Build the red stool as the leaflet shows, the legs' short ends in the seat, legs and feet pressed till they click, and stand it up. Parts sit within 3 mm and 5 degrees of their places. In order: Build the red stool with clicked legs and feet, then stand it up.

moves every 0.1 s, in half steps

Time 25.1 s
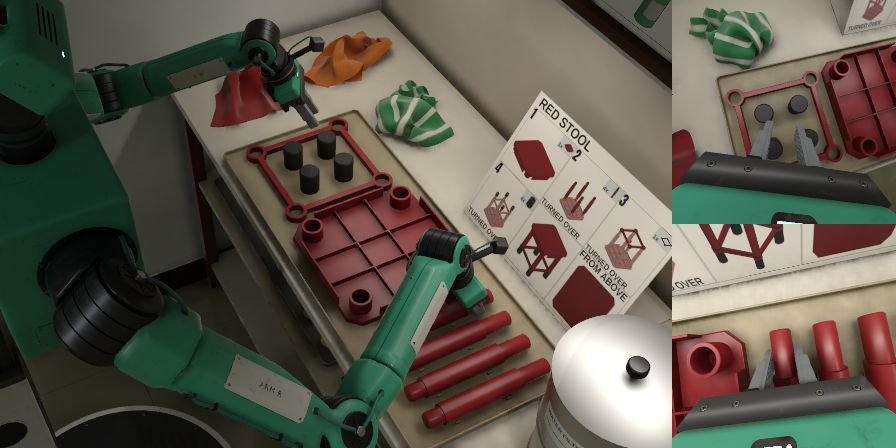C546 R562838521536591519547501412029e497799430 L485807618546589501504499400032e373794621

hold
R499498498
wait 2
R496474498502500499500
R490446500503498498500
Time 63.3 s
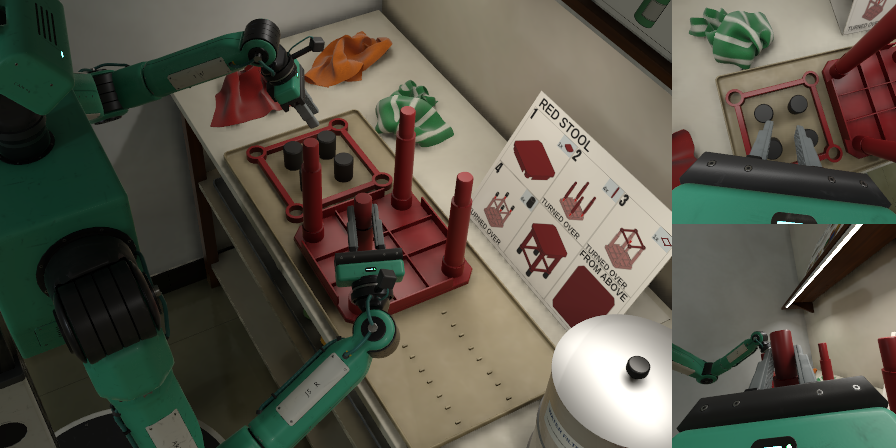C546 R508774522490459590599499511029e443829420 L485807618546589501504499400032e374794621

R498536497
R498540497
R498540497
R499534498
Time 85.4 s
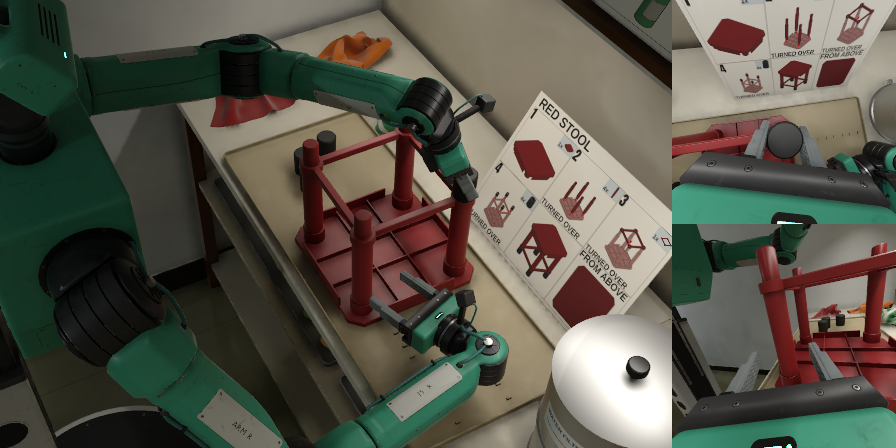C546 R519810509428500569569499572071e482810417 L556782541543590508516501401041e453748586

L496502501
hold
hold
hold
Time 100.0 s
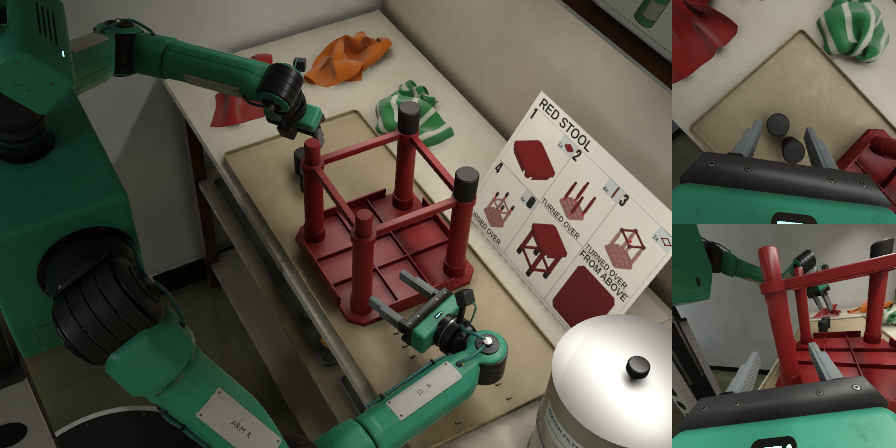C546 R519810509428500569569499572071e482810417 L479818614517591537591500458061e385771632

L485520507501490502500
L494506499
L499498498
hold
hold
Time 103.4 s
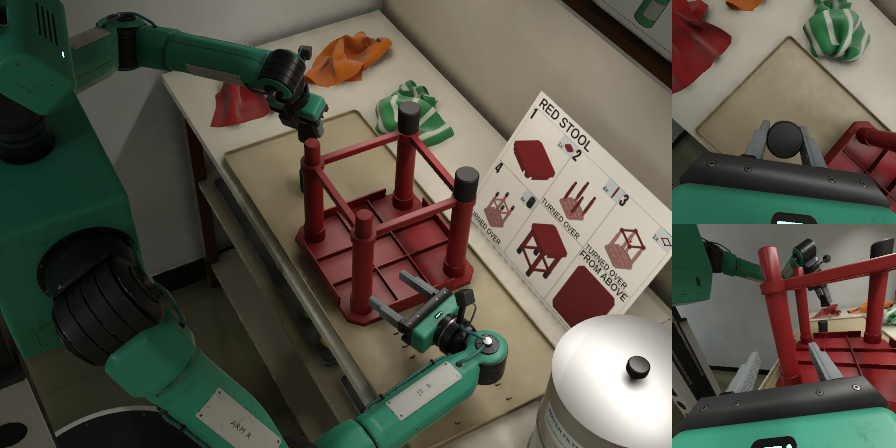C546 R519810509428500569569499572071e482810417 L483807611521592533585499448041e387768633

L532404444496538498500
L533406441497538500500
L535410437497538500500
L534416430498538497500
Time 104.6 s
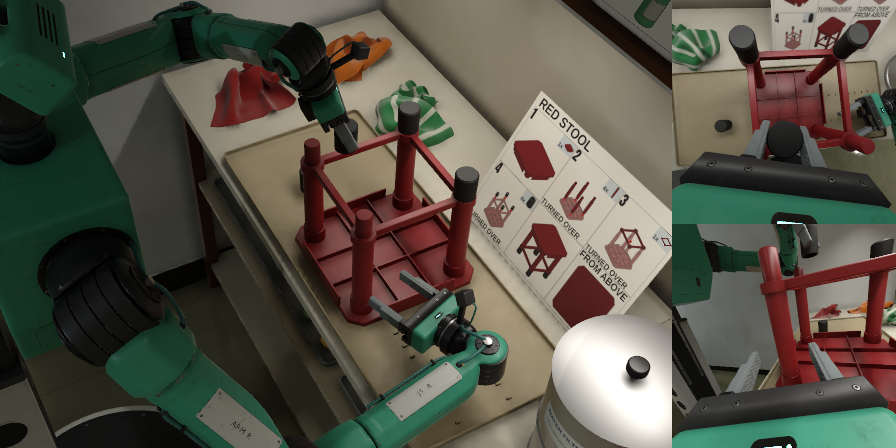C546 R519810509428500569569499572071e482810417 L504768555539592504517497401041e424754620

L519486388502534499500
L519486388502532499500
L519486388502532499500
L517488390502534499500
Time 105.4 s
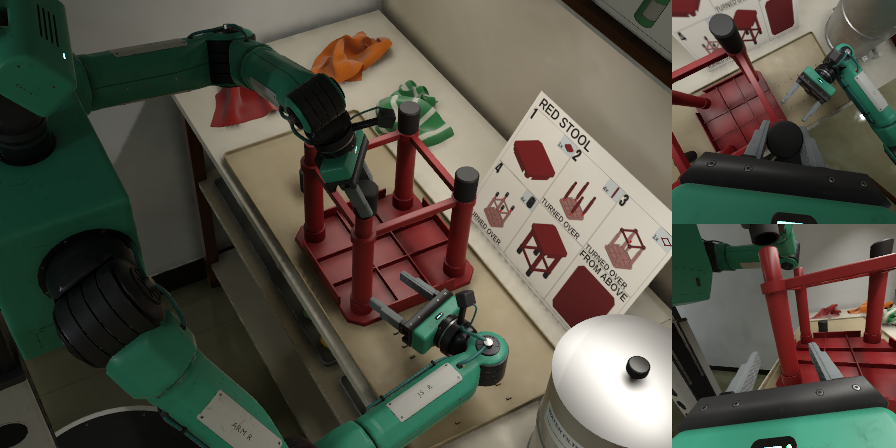C546 R519810509428500569569499572071e482810417 L511769517540591492479501402041e445751598

L496508501
hold
L497498500
L497500500
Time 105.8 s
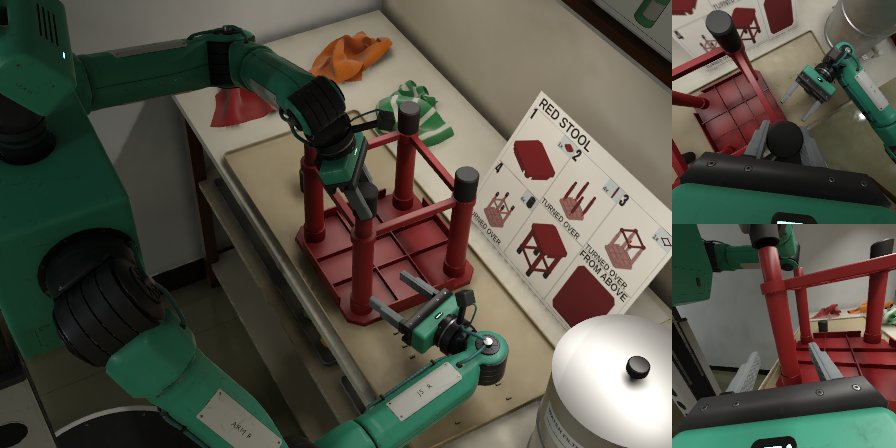C546 R519810509428500569569499572071e482810417 L511770517539592492479500402041e445752598

L497510502
L497522502
L497530502
L497536502
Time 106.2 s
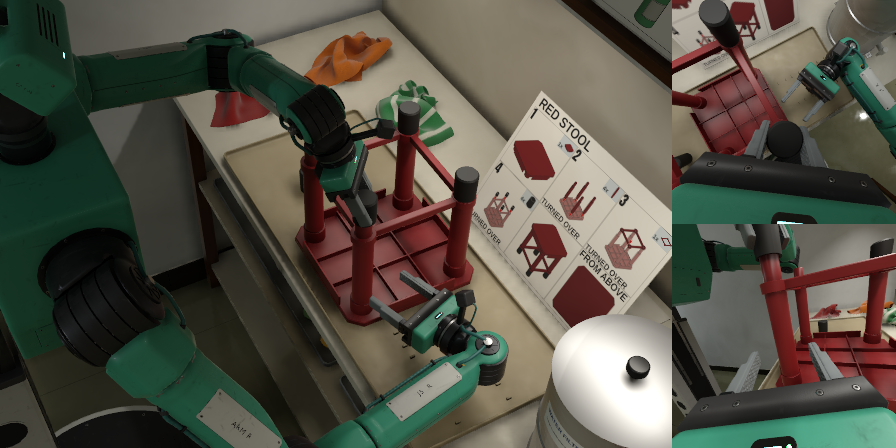C546 R519810509428500569569499572071e482810417 L511774518539592492479500402041e444754598

L496540501
L497542500
L498538501
L497532502
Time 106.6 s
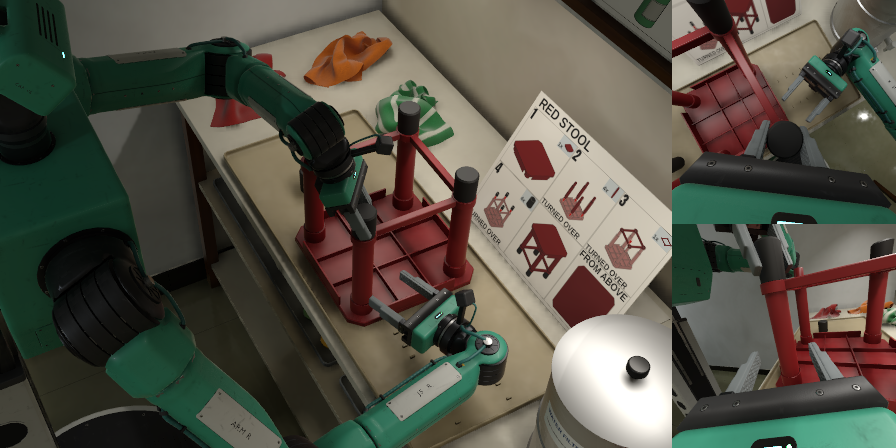C546 R519810509428500569569499572071e482810417 L510782518540591492479500402041e442759599

L498526501
L498524501
L498514501
L498504501
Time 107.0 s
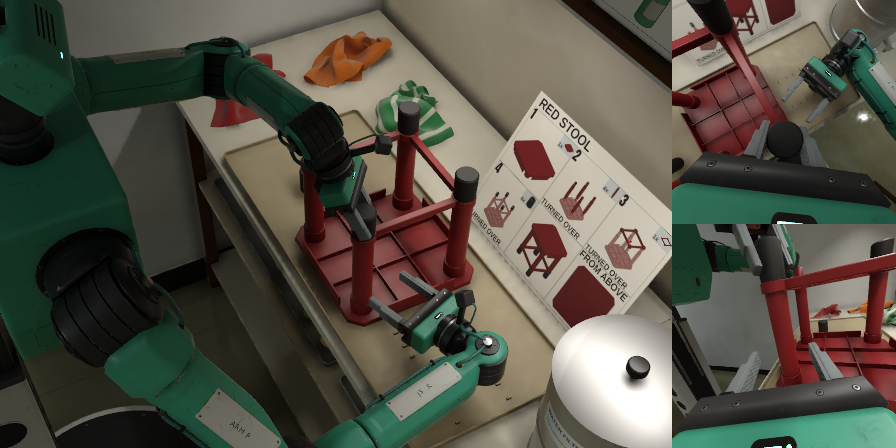C546 R519810509428500569569499572071e482810417 L511782518540591491479500402041e442759599

L498496501
L497490502
L496488501
L496490501500500500500
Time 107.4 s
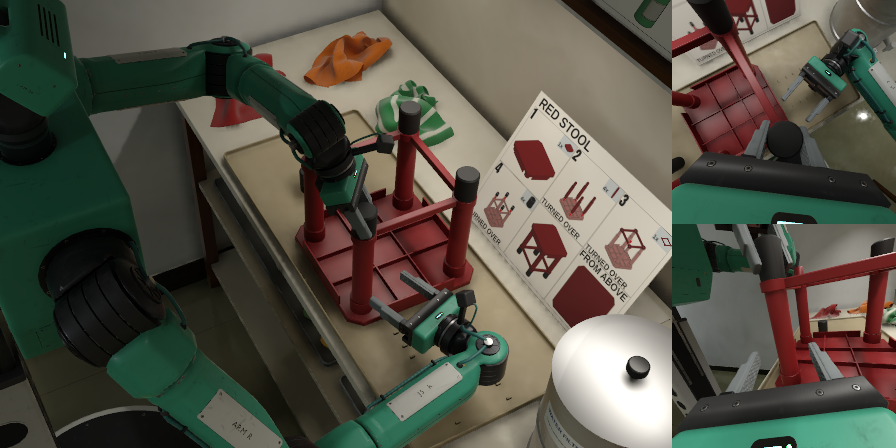C546 R519810509428500569569499572071e482811417 L511782518540591491478500402041e442758599

hold
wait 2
L497498500
L497502500502500499523
L496502501
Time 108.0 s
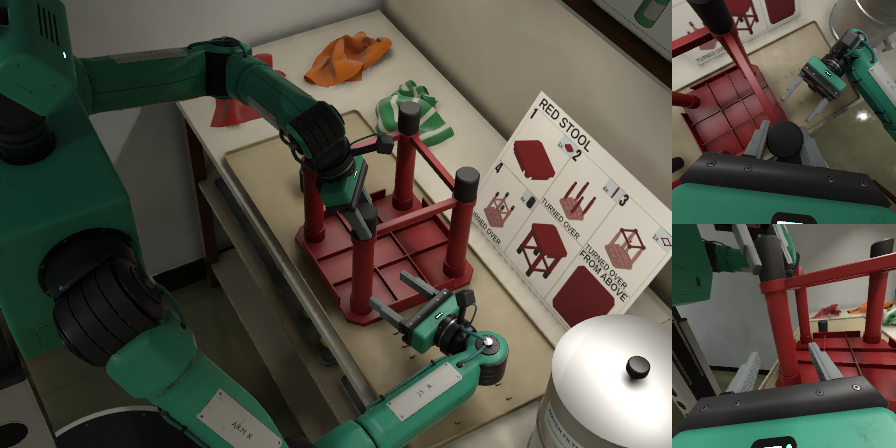C546 R519810509428500569569499572071e482810417 L511782517540591491479500402049e442759599

hold
hold
hold
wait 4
L497500502
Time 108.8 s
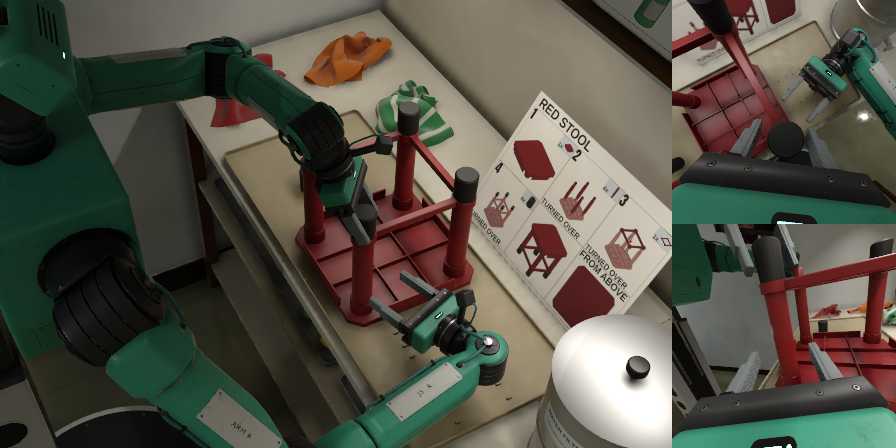C546 R519810509428500569569499572071e482810417 L511782518540591492478500402064e442759599

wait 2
L496498501
hold
L494494502
L487474503
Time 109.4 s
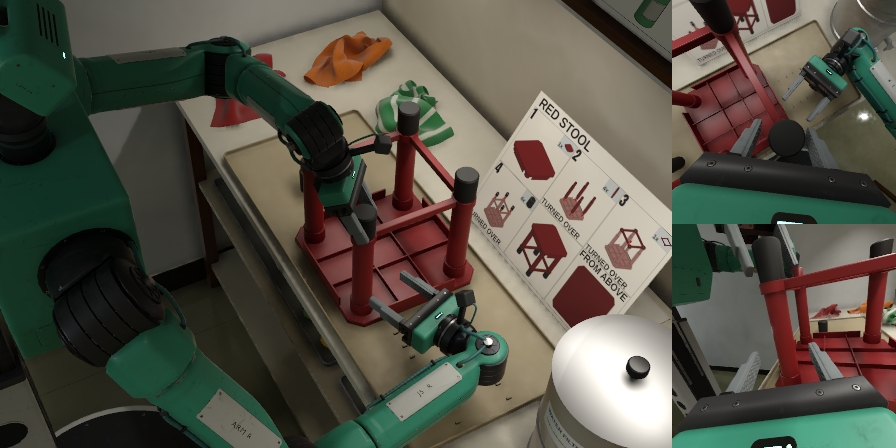C546 R519810509428500569569499572071e482810417 L510782518540591492479500402064e442759600

L477452506
L462430510
L449426520498498501500
L435458541498494504500
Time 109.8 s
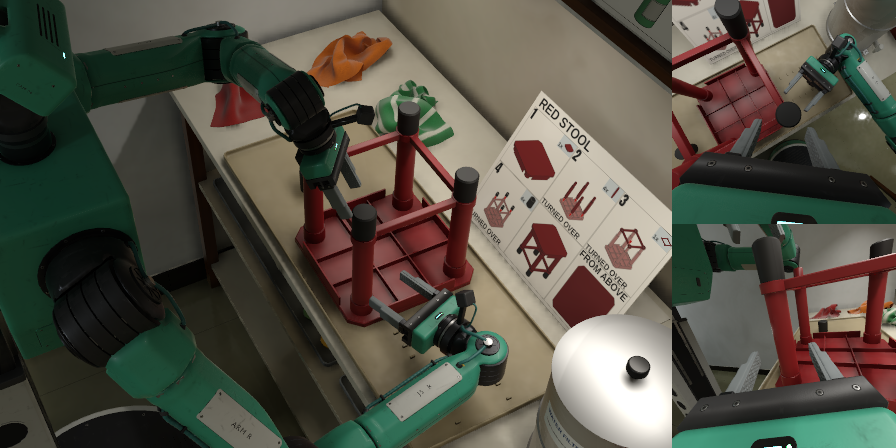C546 R519810509428500569569499572071e482810417 L501768521540591491480500402064e441753603

L426502561497490505500
L420526570497490505500
L422536572498490507500
L424538572498488507500
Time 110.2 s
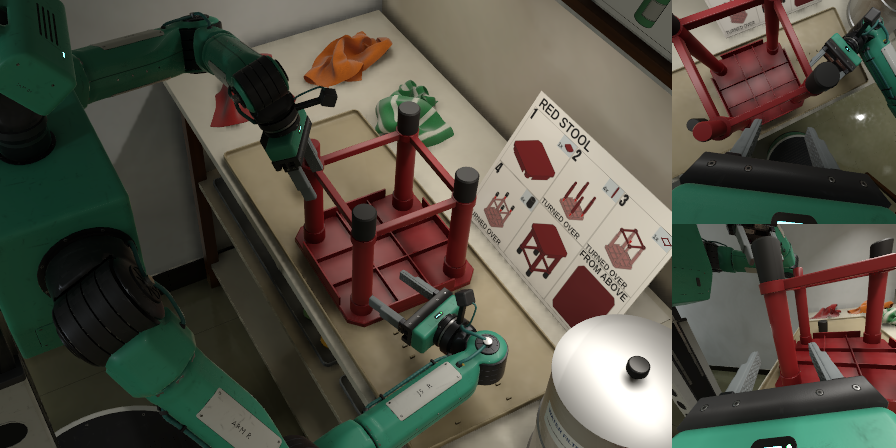C546 R519810509428500569569499572071e482810417 L485774536537593492487497401064e428757616

L426538574497488505497
L433542576497486505500
L442548579499486506500
L458552582500484503500
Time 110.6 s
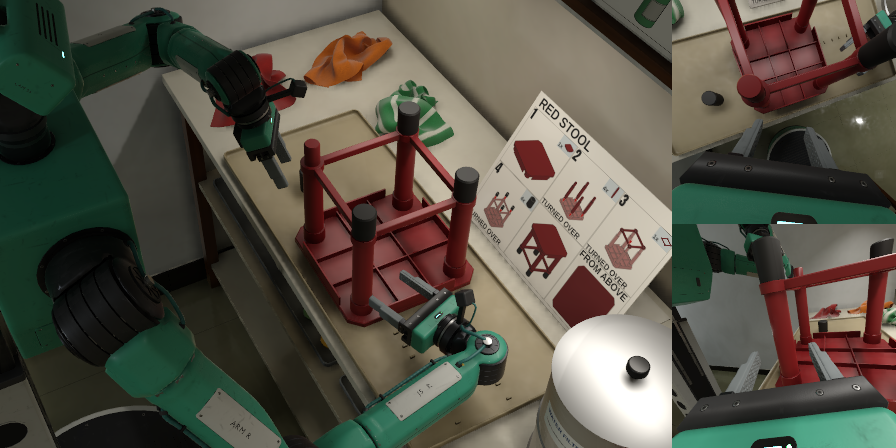C546 R519810509428500569569499572071e482810417 L472783553535594494498495400061e407762628

L470554585501484502500
L485558588501484502500
L500560587502482499500
L511562585503482498500
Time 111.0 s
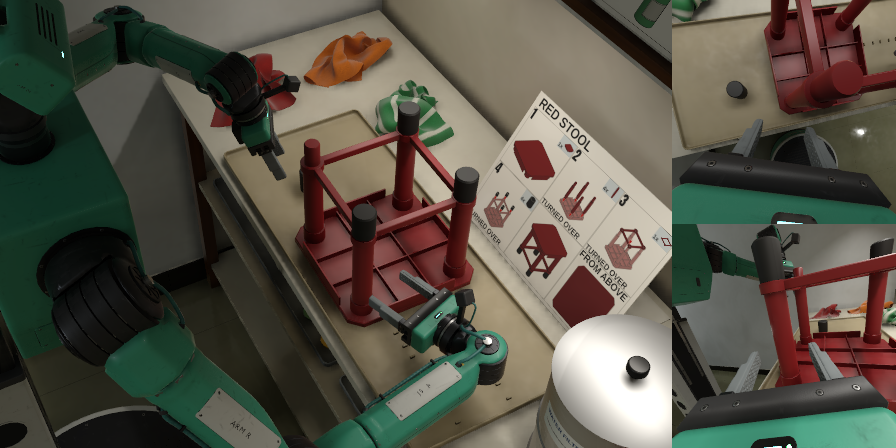C546 R519810509428500569569499572071e482810417 L470795570535594498509495401061e386765634

L522562582505482496500
L530562581505482496500
L532562579505482496500
L529560576506484495500
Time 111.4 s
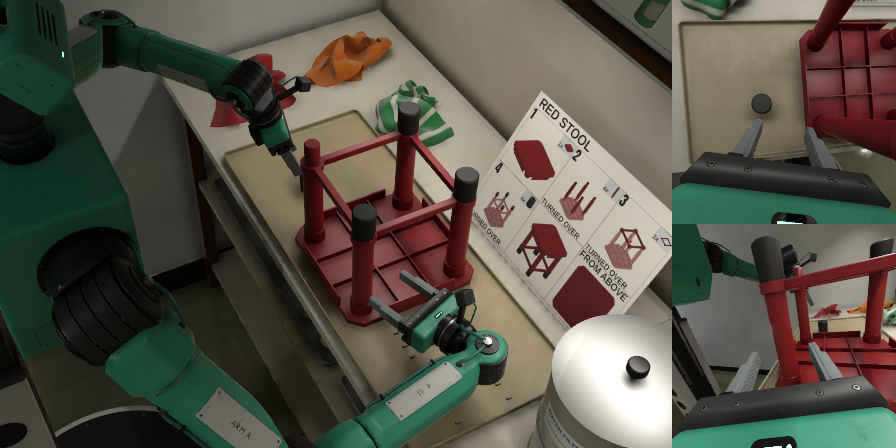C546 R519810509428500569569499572071e482810417 L476809588537593506522497403061e378768635

L529556572506484495500
L522544557505486496500
L515530539503492498500
L509514518502496499500
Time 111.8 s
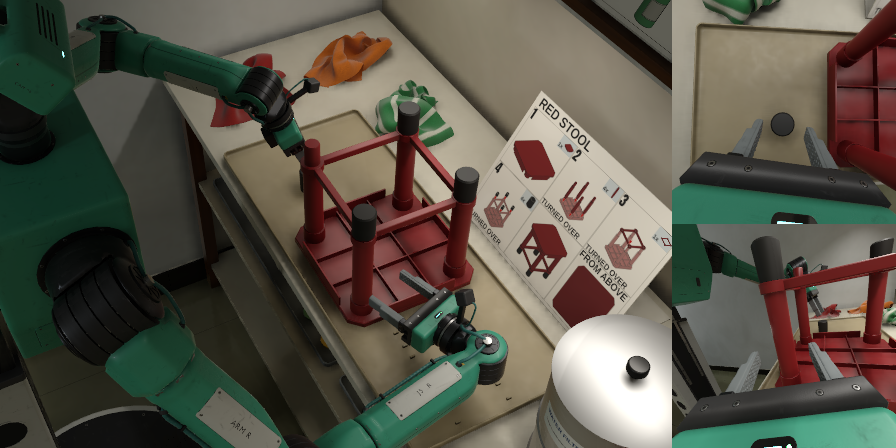C546 R519810509428500569569499572071e482810417 L481820601538592513532500405061e376771634

hold
hold
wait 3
L500498497
hold
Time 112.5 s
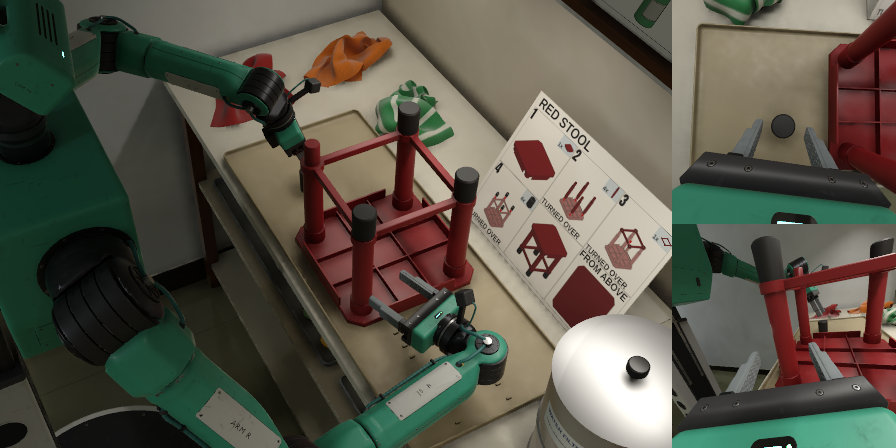C546 R519810509428500569569499572071e482810417 L482820601538592513532500405061e376771634

hold
hold
L502518499
L504540499
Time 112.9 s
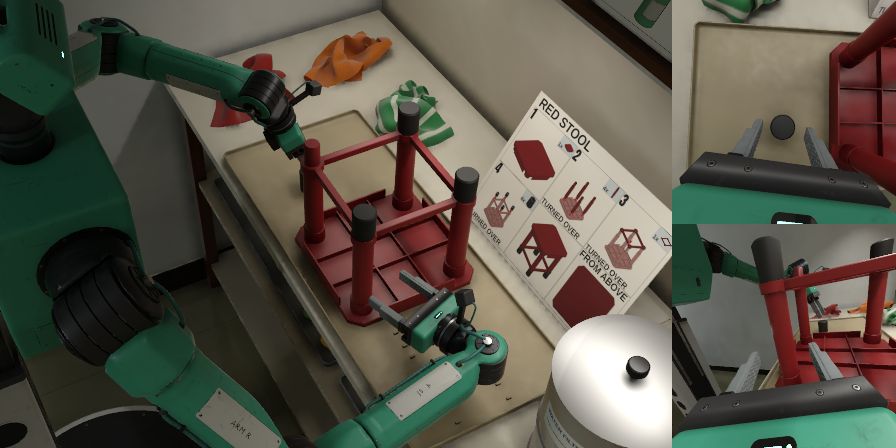C546 R519810509428500569569499572071e482810417 L482823601538592513532500405061e376772634

L506556501
L507562502e505520491
L507554502e505518491
L506538501e504514492
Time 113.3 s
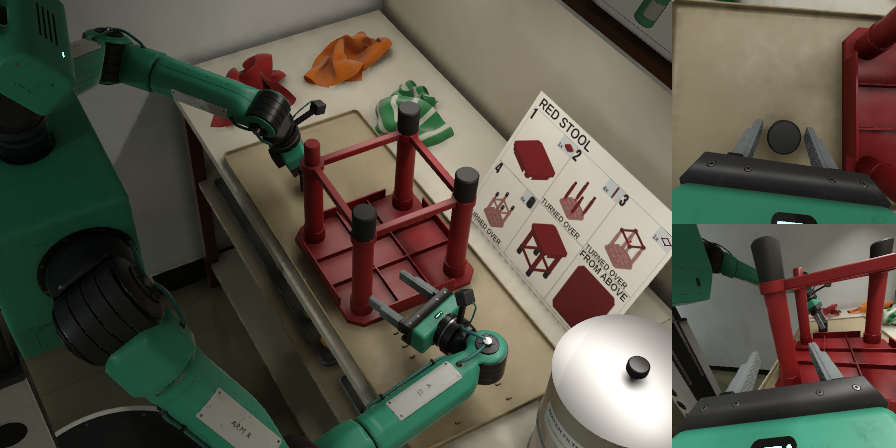C546 R519810509428500569569499572071e482810417 L484835602538592513532500405061e377776632

L502520499
hold
hold
L499498498499500498460
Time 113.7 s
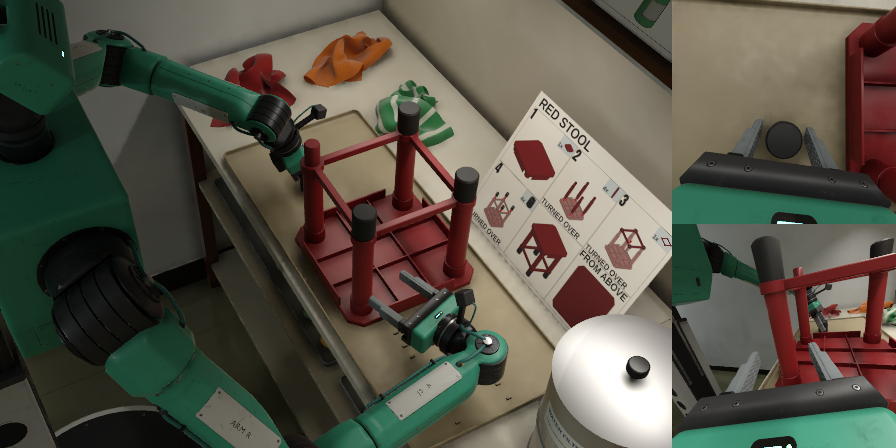C546 R519810509428500569569499572071e482810417 L484837602538592513532500405061e377777631

L499498498499500498460
L497498500500500500460
L499498498502500499460
L499498498
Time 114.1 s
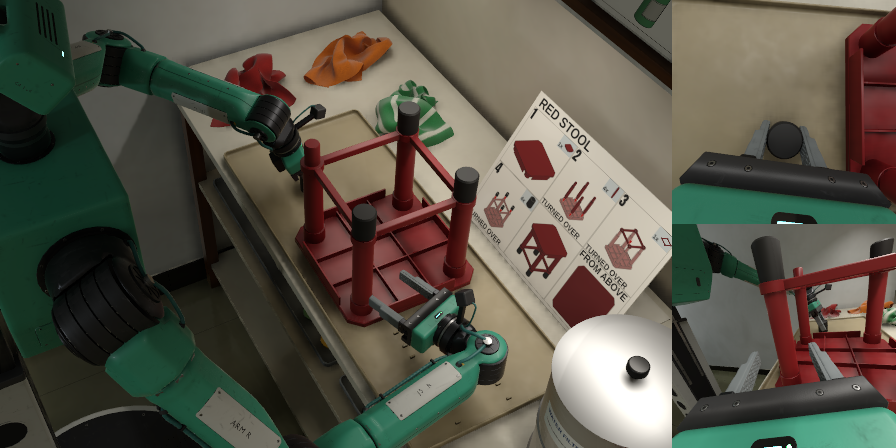C546 R519810509428500569569499572071e482810417 L484837602539591513532500405041e377777631

L499498498500500500500
hold
hold
hold
L499472498
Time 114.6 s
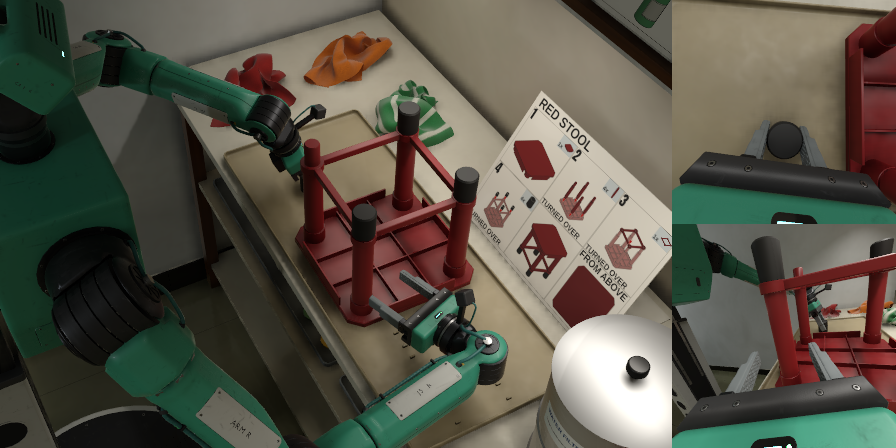C546 R519810509428500569569499572071e482810417 L484837602538591513532500405041e377777631

L498442497
L499416496500502500500
L499400493
L500392490500506500500
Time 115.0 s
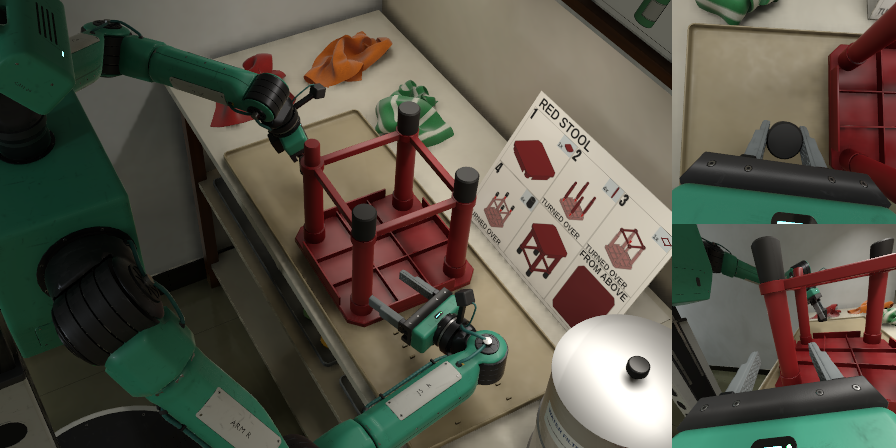C546 R519810509428500569569499572071e482810417 L484821601539591512531500405041e378771634

L500392487500508500500
L501392482501510502500e526456513
L501390479500512500500
L501392476500512500500
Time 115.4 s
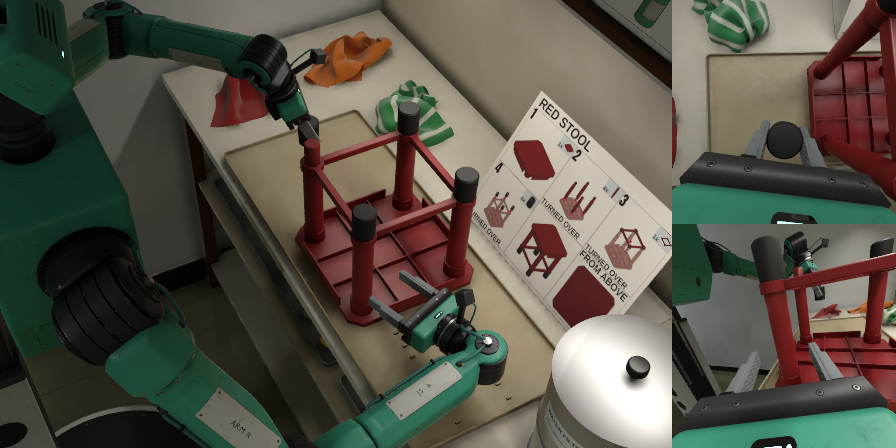C546 R519810509428500569569499572071e482810417 L485797598540591510524500403041e382762636

L502394470500512500500
L503400455500514500500
L503412436500516500500
L505428419500516500500
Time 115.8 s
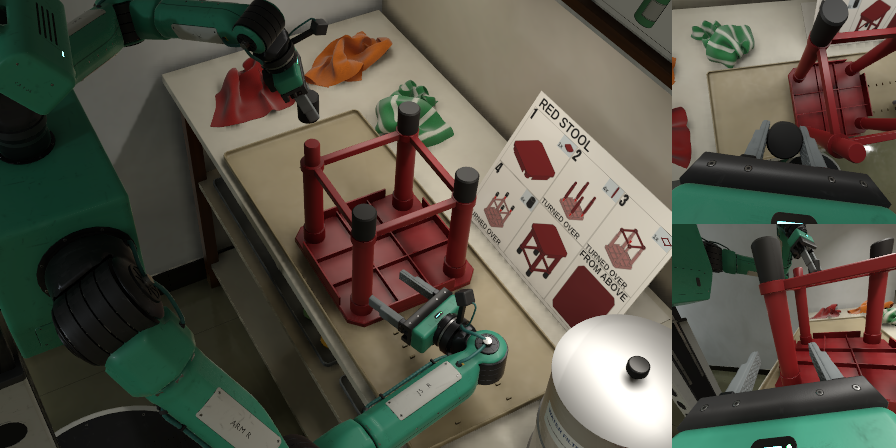C546 R519810509428500569569499572071e482810417 L486776588541591506514500401041e391755636

L507444408500516500500
L508456400500516500500
L506470404500516500500
L502498432498510501500
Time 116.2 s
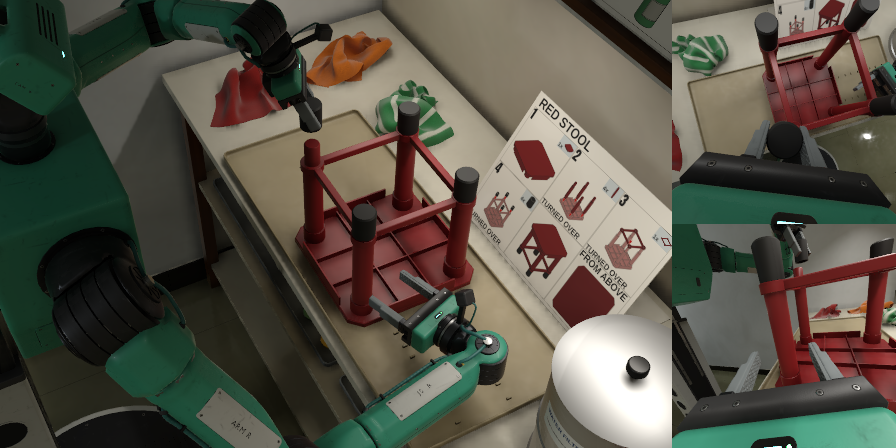C546 R519810509428500569569499572071e482810417 L487766568541591501502500400041e407752631

L500522464498506501500
L499520488
L498506497
hold
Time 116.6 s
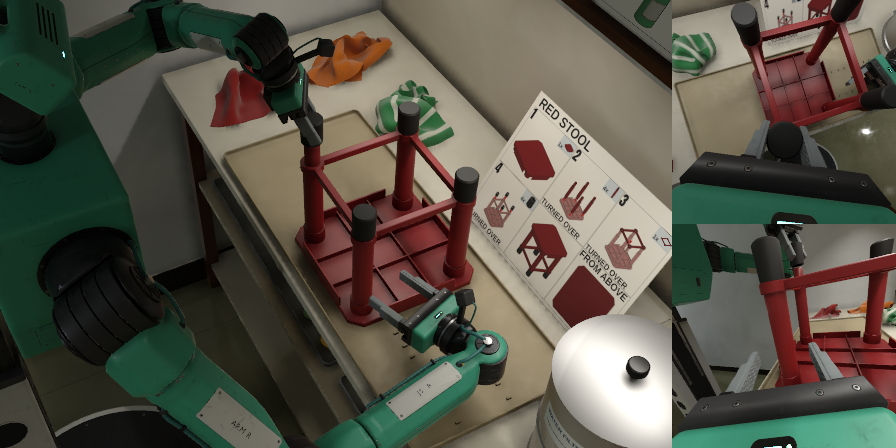C546 R519810509428500569569499572071e482810417 L488769563540592499499500400041e409754629

hold
L498510501502500499500
L498524501
L498532501
